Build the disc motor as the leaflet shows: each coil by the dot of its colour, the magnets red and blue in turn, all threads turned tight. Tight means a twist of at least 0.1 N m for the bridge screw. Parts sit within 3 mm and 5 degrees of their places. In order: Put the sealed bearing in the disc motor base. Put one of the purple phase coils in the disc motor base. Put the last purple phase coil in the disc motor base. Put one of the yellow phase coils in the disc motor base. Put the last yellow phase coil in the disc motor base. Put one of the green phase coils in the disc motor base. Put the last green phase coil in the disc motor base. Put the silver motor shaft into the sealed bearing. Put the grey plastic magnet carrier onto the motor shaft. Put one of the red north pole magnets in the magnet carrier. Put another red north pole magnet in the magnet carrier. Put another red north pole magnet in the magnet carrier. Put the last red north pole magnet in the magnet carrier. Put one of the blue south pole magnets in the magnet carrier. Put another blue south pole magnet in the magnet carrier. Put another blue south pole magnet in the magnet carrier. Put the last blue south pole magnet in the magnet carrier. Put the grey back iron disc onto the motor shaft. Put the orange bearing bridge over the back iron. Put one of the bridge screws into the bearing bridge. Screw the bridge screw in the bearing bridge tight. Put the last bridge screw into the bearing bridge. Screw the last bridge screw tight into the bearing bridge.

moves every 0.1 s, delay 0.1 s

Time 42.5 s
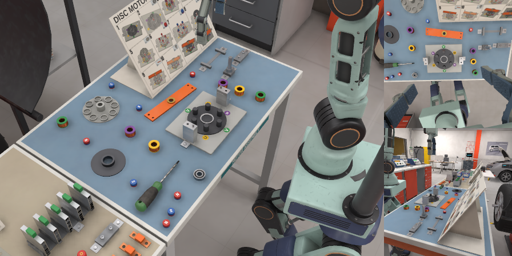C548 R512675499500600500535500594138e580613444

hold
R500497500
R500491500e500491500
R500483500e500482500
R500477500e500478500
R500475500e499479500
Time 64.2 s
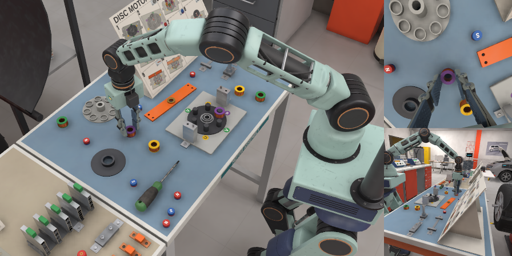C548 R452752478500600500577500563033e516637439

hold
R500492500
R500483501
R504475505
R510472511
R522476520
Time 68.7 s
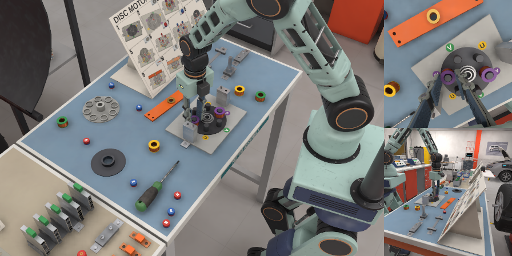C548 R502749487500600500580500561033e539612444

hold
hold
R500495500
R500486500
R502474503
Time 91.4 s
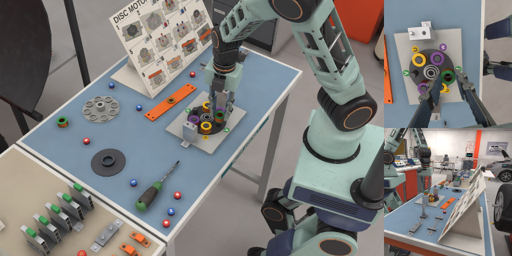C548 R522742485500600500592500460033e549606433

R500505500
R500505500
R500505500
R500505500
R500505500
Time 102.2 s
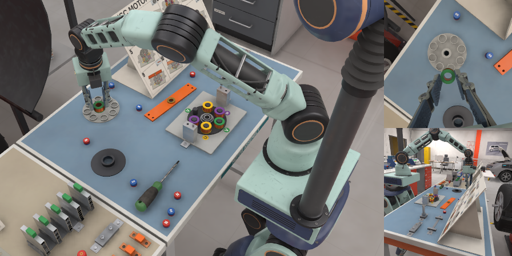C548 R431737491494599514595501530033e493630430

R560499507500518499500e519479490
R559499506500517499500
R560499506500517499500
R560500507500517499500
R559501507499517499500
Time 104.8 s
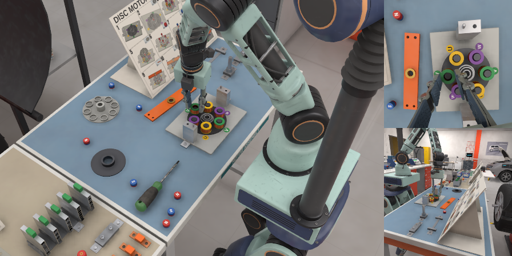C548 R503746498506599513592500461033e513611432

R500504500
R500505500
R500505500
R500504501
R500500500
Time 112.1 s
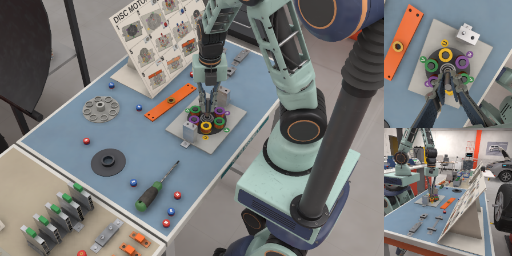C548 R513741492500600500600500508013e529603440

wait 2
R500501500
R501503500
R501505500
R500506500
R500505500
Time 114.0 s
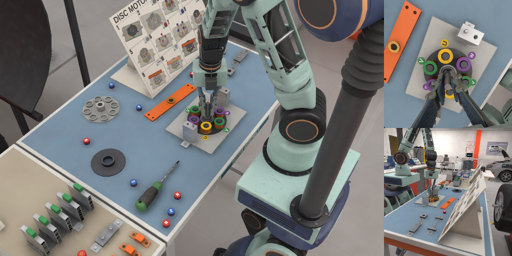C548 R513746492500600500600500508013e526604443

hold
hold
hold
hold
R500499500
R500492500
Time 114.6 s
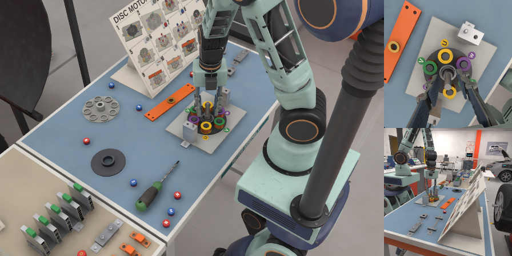C548 R513746492500600500600500508040e526604443

R500482500
R498470500
R495460500
R482458502500497499500
R466462505500493499500
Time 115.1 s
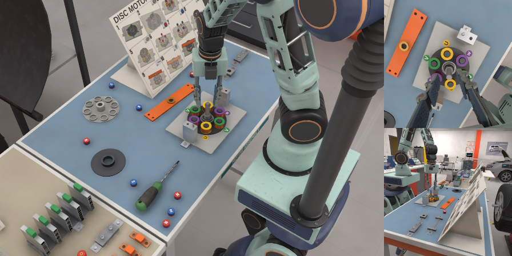C548 R512733492499600500600501508040e537599437

R452471508499491499500
R445482508499490499500
R441490508500490500500
R441495508500491501500
R442498508500492501500e460521504
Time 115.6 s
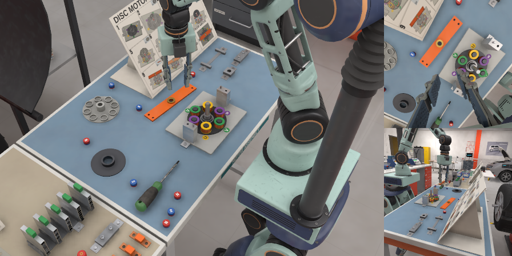C548 R486719496501600500597499524040e529602435

R441500509500491501500e460524505
R440503508500491501500
R441506509500491501500
R442510509500492501500
R443514508500492501500
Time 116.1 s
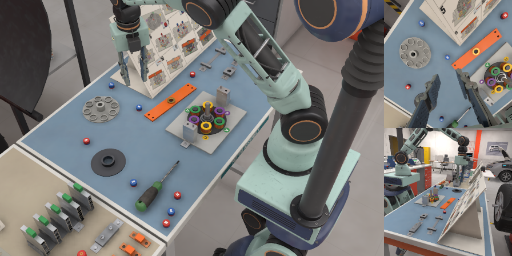C548 R454719501501600500592499540040e507616440

R447523507501492501500
R452532507501492502500
R464538506500494502500
R478540504
R490535502
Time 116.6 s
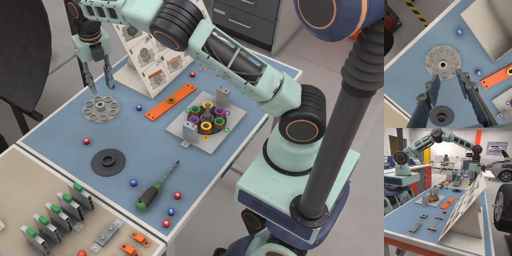C548 R428733504502600500585499552040e490638449

R497526501
R499514500
R500505500
hold
hold
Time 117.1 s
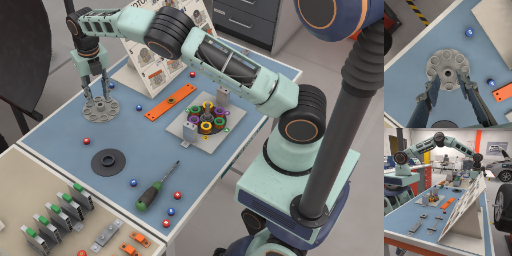C548 R425745505500600500585500553040e487644451

R500506500
R500512500
R500515500
R500513501e496507498
R500510500
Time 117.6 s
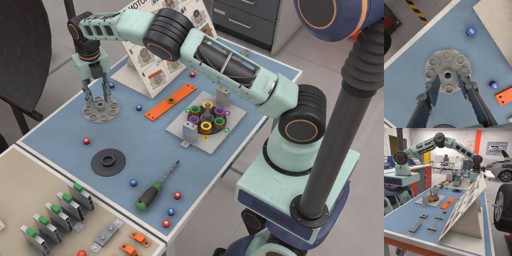C548 R425749505500600500585500553040e487646452

R500507499
R500504500
hold
hold
hold
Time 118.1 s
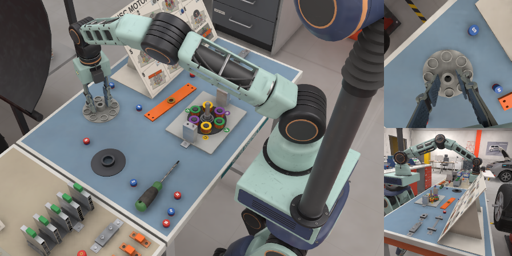C548 R425753505500600500585500553040e485648451

R500499500500500500478
hold
hold
hold
hold
hold
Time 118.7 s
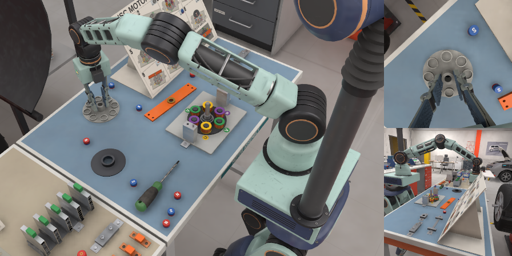C548 R425753505500600500585500553027e485648451

hold
hold
R500491500
R501482500
R502473500
R505467500
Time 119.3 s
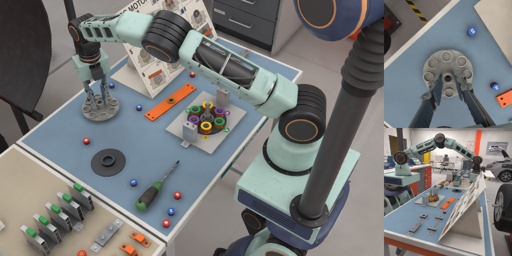C548 R425749505500600500585500553027e486646451

R515463498500501500500
R528462496500502500500
R542468494500503499500
R553477492500503499500
R559485491500503499500e532462482
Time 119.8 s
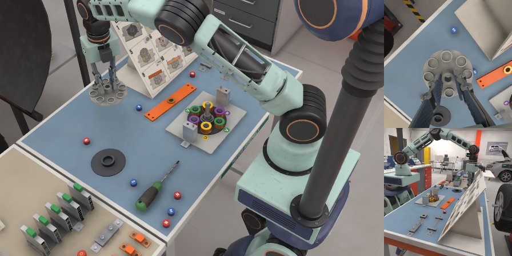C548 R437730503499600500586500550027e496629445

R560489491499504499500
R560493491499504498500
R561496492500503498500
R561498492500503499500
R561499491499503499500
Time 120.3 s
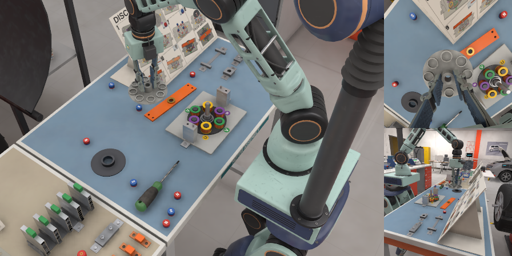C548 R470725498499600501589500545027e516609438

R561500492499504499500
R559501492500504499500
R555503492500503499500
R550505493500503498500
R535509496
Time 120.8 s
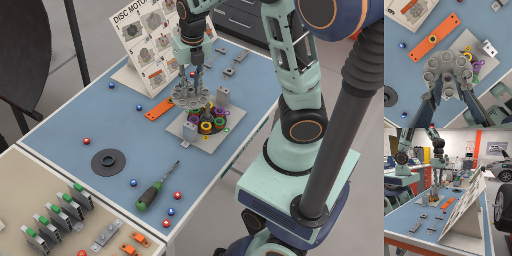C548 R502725493499600500592501539027e539598436

R519511498
R508508499500500499500
R502502500
hold
hold
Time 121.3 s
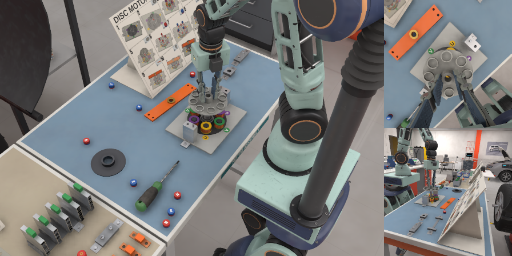C548 R513729492500600500593500537027e543597437

hold
R500502500
R500505500
R500505500
R500505500
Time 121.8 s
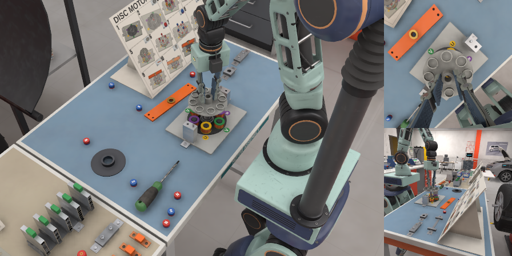C548 R513730492500600500593500537027e542598437

R500505500e492502499
R500505500
R500505500
R500505500
R500505500
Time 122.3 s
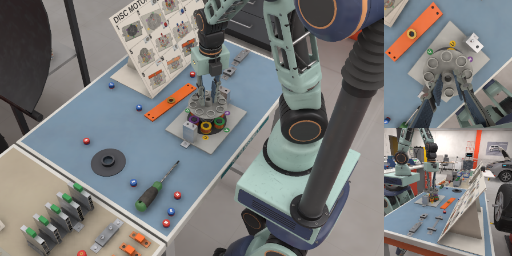C548 R513733492500600500593500537027e539599437

R500505500
R500505500
R500504500
R500504500
R500505500
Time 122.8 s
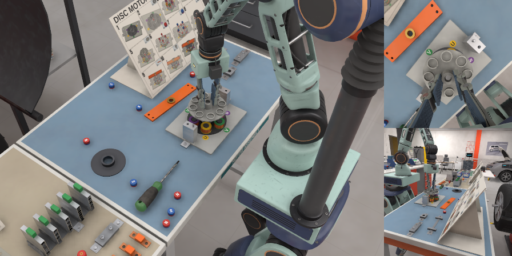C548 R513736492500600500593500537027e536600438

R500505500
R500505500
R500505500
R500505500
R500505500
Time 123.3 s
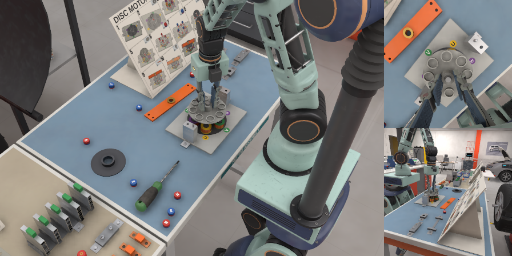C548 R513739492500600500593500537027e533601440

R500505500
R500505500
R500505500
R500505500
R500505500
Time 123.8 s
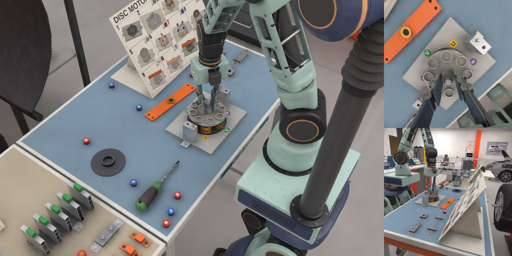C548 R513742492500600500593500537027e531602441

R500505500
R500504500
R500502500
R500500500
hold
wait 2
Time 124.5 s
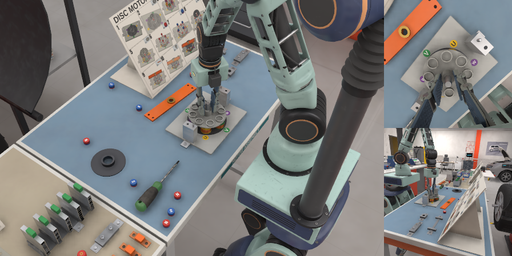C548 R513743492500600500593500537027e529603442

hold
hold
R500500500500500500513
hold
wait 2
R500499500
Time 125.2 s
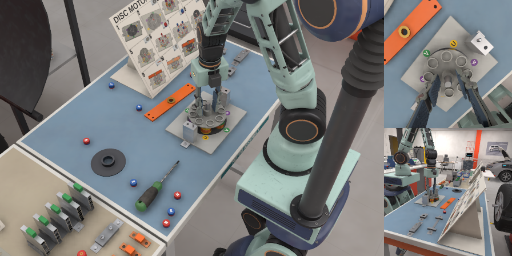C548 R513743492500600500593500537040e529603442

R500492500
R500483501
R498473507
R496466516
R493470532500499500500
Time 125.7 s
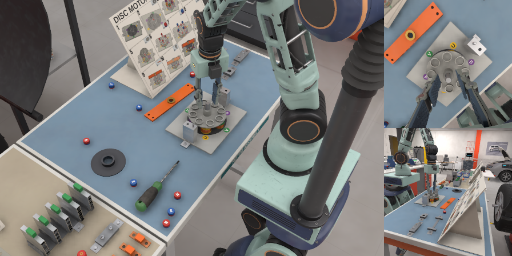C548 R512734494500600500593500537040e535600439

R490478547
R488488555499499499500
R488496557
R488502558501499500500
R488507557501498501500
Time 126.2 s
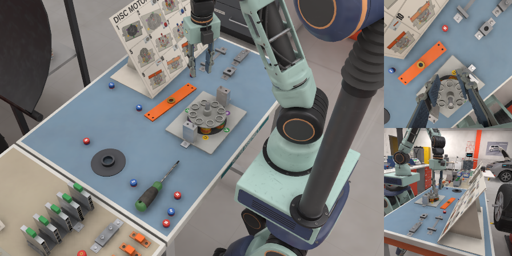C548 R506726521501600499592500539040e526606449

R489515554
R490525550501499501500
R492533537
R495538523e485528524
R497533510
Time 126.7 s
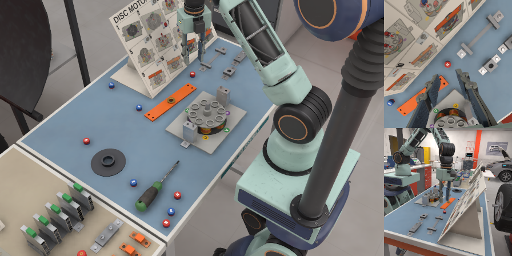C548 R501738546500600499591500541040e515622471

R499525503
R500514501501500500500
R500505500
hold
hold
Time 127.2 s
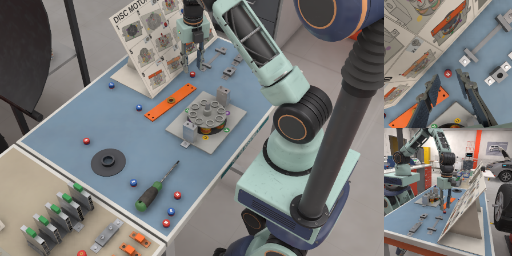C548 R501748548500600500591500541040e511629476

R500505499500500500490
R500509499
R500511500
R500510500
R500508500
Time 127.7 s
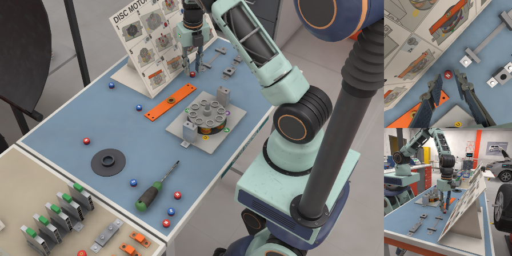C548 R501751548500600500591500541030e511631476

R500506500
hold
hold
hold
R500500500500500500480
R501501500
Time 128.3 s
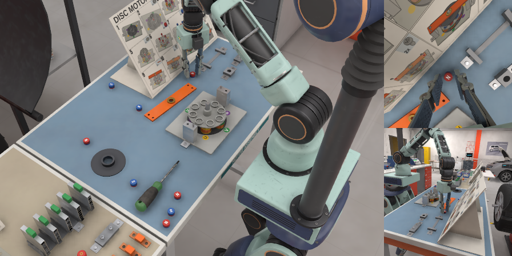C548 R501753548500600500591500541030e510632477

hold
hold
hold
hold
hold
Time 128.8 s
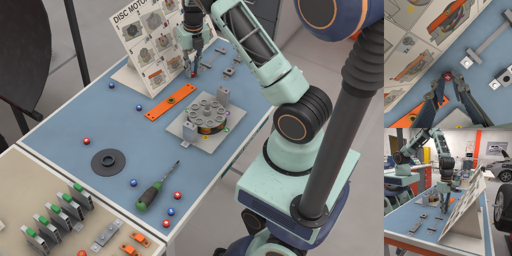C548 R501754547500600500591500541019e510632477

hold
R500492500
R500483499
R500475497
R500471493500499500500
R501472480
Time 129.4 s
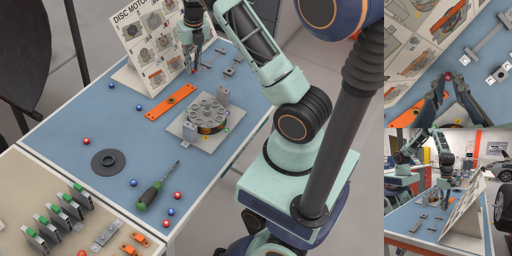C548 R501747547500600500591500541018e512628475

R502476464500499500500
R502483452
R502490445499499499500
R502497442499498499500e512477462
R502500443e513480465
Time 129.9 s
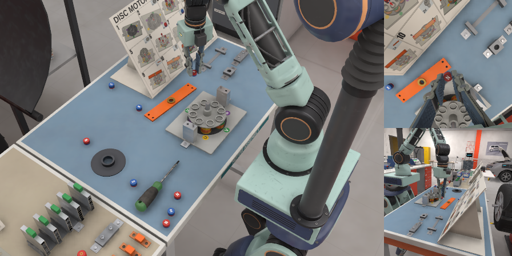C548 R502736526500600501590500543018e518613458

R502502446499499500500e515483470
R502505454
R502510469
R501512483
R500508493
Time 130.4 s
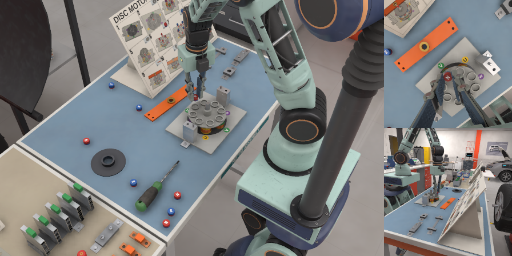C548 R503738500500600501590500544018e525605443

R500503498
hold
hold
hold
R500502500
R500505500
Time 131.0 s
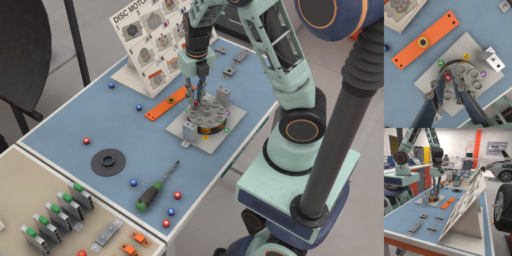C548 R503740499500600500590500544018e524605443

R500506501
R500505501500499500500
R500505500
R500505500500500500500
R500503500
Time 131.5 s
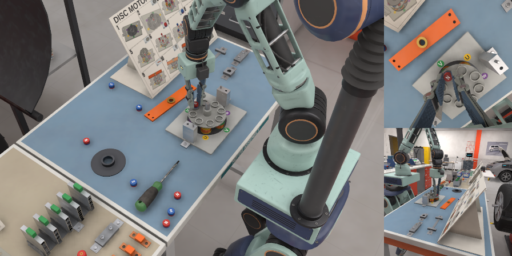C548 R503743499500600500589500545018e523606445

hold
hold
R500500500500500500511
hold
hold
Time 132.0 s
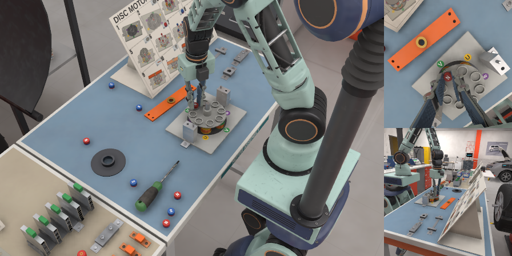C548 R503744499500600500589500545019e522607445

hold
R500495500
R500486499
R499476494500499500500
R498467487500496500500
